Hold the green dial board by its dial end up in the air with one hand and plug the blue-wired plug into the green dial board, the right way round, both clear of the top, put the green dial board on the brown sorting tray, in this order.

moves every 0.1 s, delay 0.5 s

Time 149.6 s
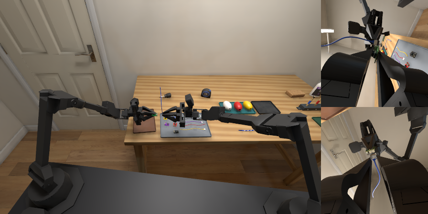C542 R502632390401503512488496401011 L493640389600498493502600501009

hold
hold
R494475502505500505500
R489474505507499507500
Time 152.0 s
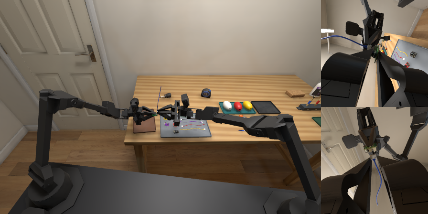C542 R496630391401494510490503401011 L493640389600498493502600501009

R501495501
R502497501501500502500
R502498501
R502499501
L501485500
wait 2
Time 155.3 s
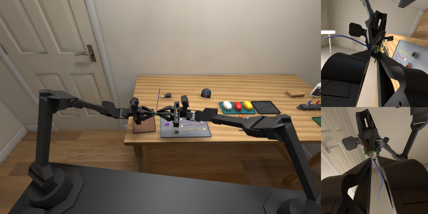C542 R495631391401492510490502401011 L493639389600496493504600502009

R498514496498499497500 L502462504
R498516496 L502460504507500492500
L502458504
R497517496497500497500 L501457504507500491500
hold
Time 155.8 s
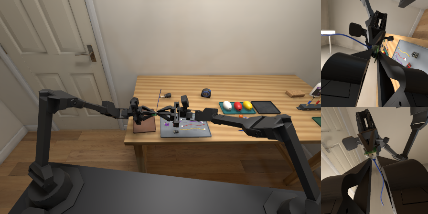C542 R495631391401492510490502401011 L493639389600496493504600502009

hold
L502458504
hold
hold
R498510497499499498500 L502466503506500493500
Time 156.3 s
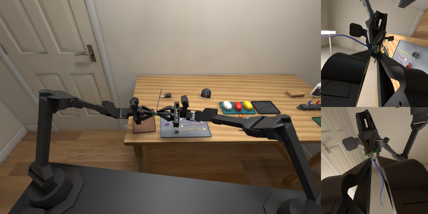C542 R495631391401492510490502401011 L493638389600496493504600503009

R498501498500500499500 L501473502505500495500
R498492499501500501500 L500481501503500496500
R498484500502500502510 L500488500502500498500
R498482500502500502507 L500489500
hold
R504479500503500503500
R509477499501500504500
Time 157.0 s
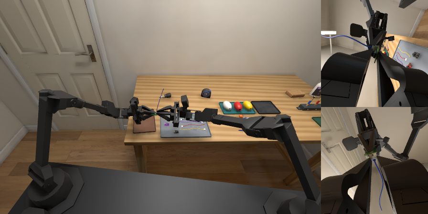C542 R495631391401491511489501401011 L493638389600495492505600503009

R512477499491499505500
R514477500478498506505
R512479503462497507500
R509480504451496508505
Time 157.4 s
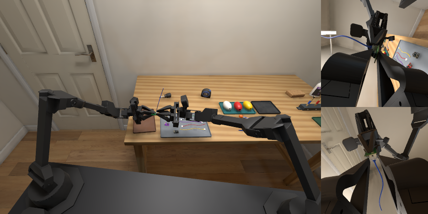C542 R495631391401492511489500401018 L493638389600495492505600503009

R504480502444495509500
R500482500442494510503
R500484500441494509500
R500488501442494509500
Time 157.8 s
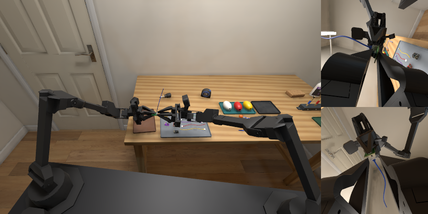C542 R497632390401491510491483402023 L493638388600495492505600503009

R500490501448495508500
R499492501458496506500
R499493501474497505500
hold
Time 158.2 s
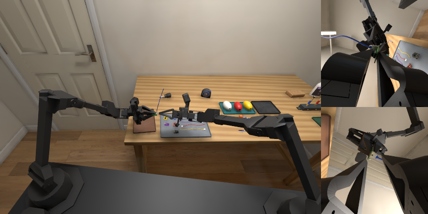C542 R498632392401491512499424435029 L493638388600495492505600503009

hold
hold
hold
R494490501500500500500
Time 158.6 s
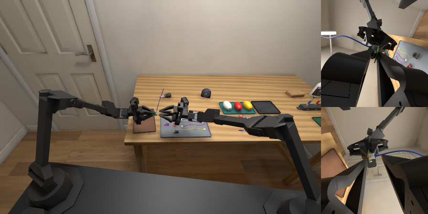C542 R498632392401491512508401490029 L493638388600495492505600503009

R489491501499499498500
R488492500
R490491499501499499500
R494490499502500500500
hold
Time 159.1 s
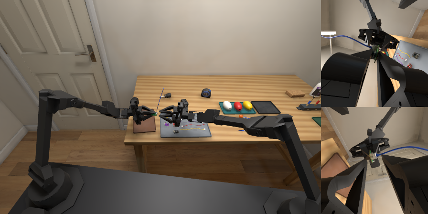C542 R498633392401491512508400497029 L493638388600495492505600503009

hold
hold
R498488501
hold
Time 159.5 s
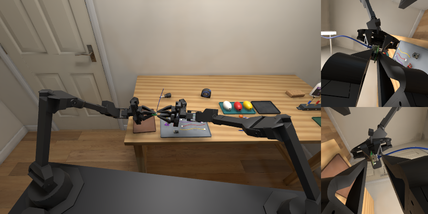C542 R496634391401495511505400500029 L493638388600495492505600503009

hold
hold
hold
hold
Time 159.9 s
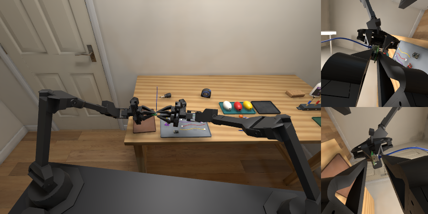C542 R496634392401495511505400500029 L493638388600495492505600503009

hold
hold
hold
hold
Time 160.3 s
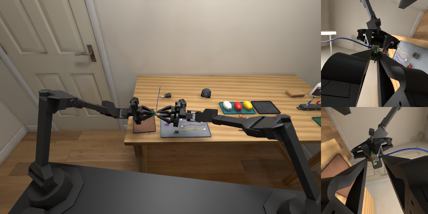C542 R496634392401495511505400500029 L493638388600495492505600503009

hold
R499478500505500502500
R499469500507500503500
R499467500
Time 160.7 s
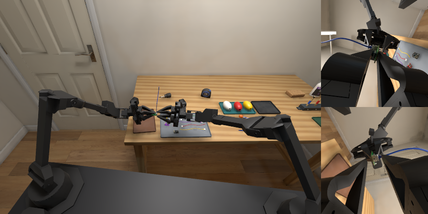C542 R496634392401495511505400500029 L493638388600495492505600503009

R499466500507500504500
hold
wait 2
R499467500506500504503
R499467500506500504503
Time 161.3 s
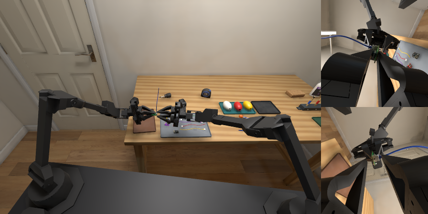C542 R496634391401496511504400499029 L493638388600495492505600503009

hold
hold
hold
hold
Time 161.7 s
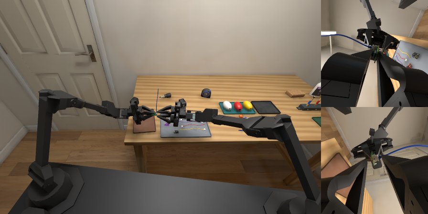C542 R496634391401496511504400498029 L493638388600495492505600503009

R499467500505500504500
R498467500
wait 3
R498468499504500504500
hold
hold
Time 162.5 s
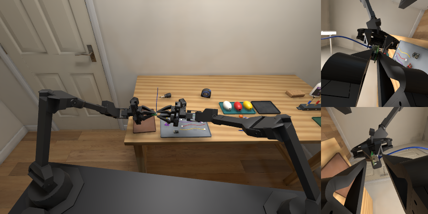C542 R496634392401496511504400498032 L493638388600495492505600503009

hold
hold
hold
hold
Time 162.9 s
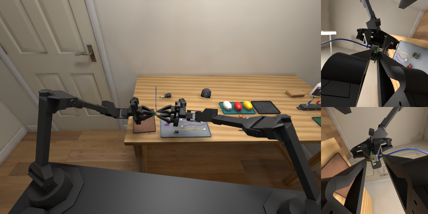C542 R496633392401496511504400498032 L493638388600495492505600503009

hold
R498468499505500504468
hold
hold
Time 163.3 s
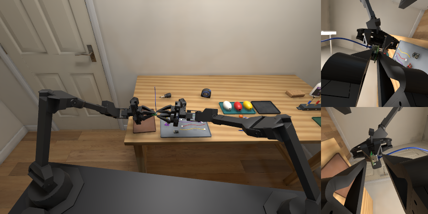C542 R496633392401496511504400498032 L493638388600495492505600503009

L499490501
hold
hold
hold
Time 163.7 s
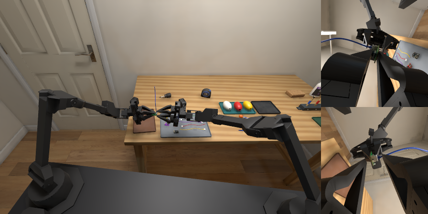C542 R496633392401496511504400498023 L493638388600495492505600503009

hold
hold
hold
hold
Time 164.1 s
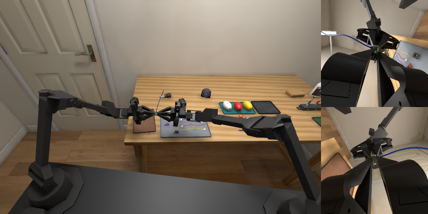C542 R496633392401496511504400498008 L493638388600495492505600502009

hold
hold
hold
hold
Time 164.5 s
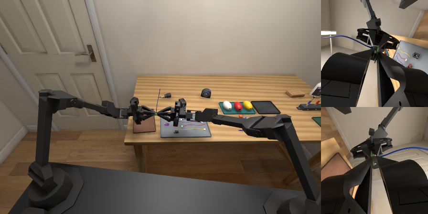C542 R496633392401496511504400498008 L493638388600495492505600502009

hold
hold
hold
hold
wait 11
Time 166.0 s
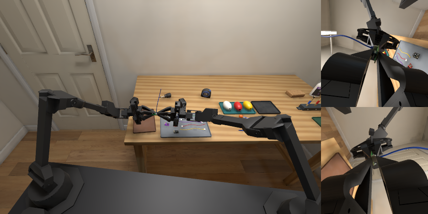C542 R495633392401496511504400498008 L493638388600495492505600502009

R499469499
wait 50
R499469499504500504514
hold
hold
hold
R499470499
R502470498
R507471497 L499491502501500499500
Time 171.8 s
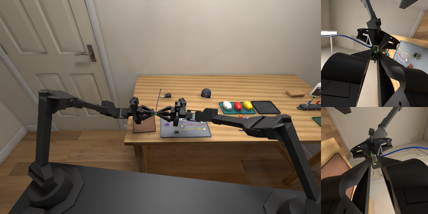C542 R495633392401496511504400497022 L493638388600495492505600503009

R520471494 L498493502498503502500
R535472493504500503500 L497494504493507506500
R552472491504500503500 L496496507485514515500
R564472489 L493500510478518523500
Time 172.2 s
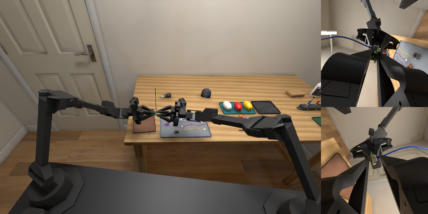C542 R495633392401496511504400498022 L493638388600495492505600503009

R570473485 L491506511474519532500
R567475483 L488509511474518539500
R554477483 L487510511476514545500
R537479486 L486510512479509549500
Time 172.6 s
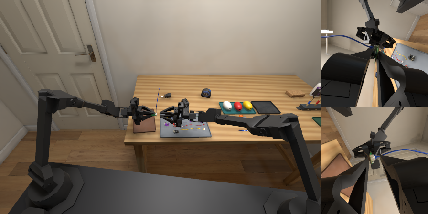C542 R501632389401495511504400497022 L492638388599499487500600495009

R521480489 L486510515484501552500
L486510516489494554500
L487510516496486553500
L488509516502480552500
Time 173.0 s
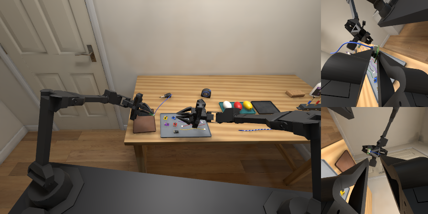C542 R522630385401495511505400497022 L489642391589526463461585465009

L489508517509474547500
L489507518514470542500
L489505520521465535500
L488498522528462530500
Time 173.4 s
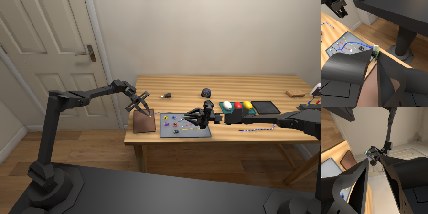C542 R529629383401495511505400497022 L484647395562563453423537448009

L488493521533460523500
L489493519534462516500
L493496515530470510500
L495500512523480505500
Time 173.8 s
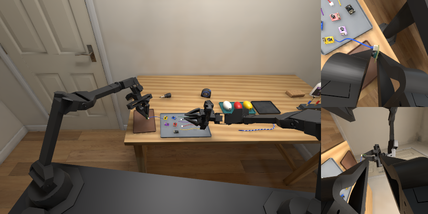C542 R529629382401495511505400497022 L480655399529591471434497425009

L496506508515489502500
L497511506509495500500
L498514504505498500500
L499518502
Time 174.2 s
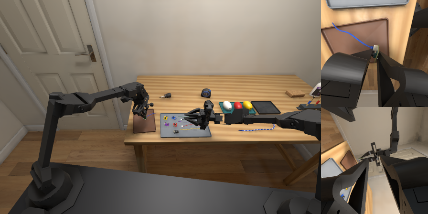C542 R529629382401495511505400497022 L476659405505599509475510404009

L500522501
L500521501
L500516501500501500500
L500510501
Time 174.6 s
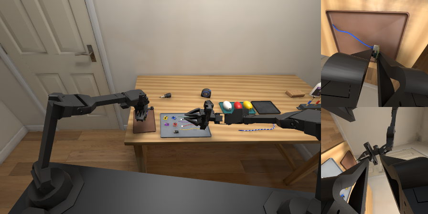C542 R529629382401495511505400497022 L474664407498597524488524404009

hold
L501500502501500500500
hold
hold
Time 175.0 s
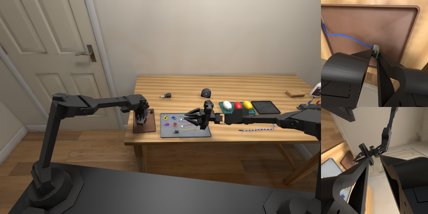C542 R529629382401495511505400497022 L473672407498597525488524404009

hold
hold
L502499502
L502503502
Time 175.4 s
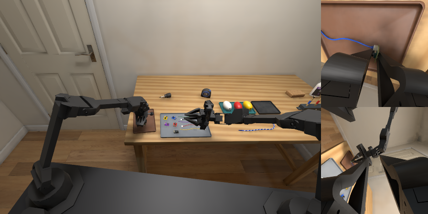C542 R529629382401495511505400497022 L473675407497597524488523404009

L502506502
L501508502
hold
hold
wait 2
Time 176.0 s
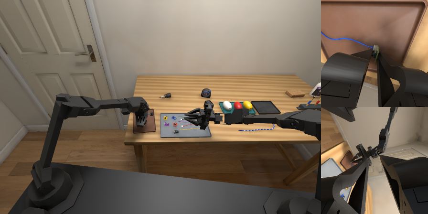C542 R529629382401495511505400497022 L473676407497597524488523404009

L500497502501500499500
L502489504502500498517
L503487504
hold
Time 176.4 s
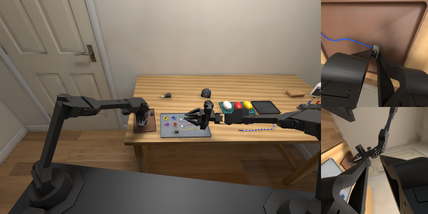C542 R529629383401495511505400497022 L474676408498597525488525404009

hold
hold
L503484504
L503480503
L502471500
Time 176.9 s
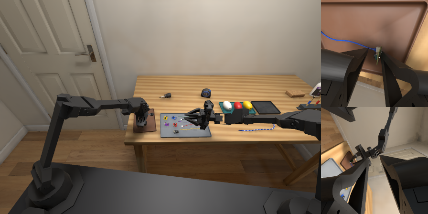C542 R529629382401495511505400497022 L474676408498597525488525404026

L500461498
L496447496
L490441492
L483437490
L478437489
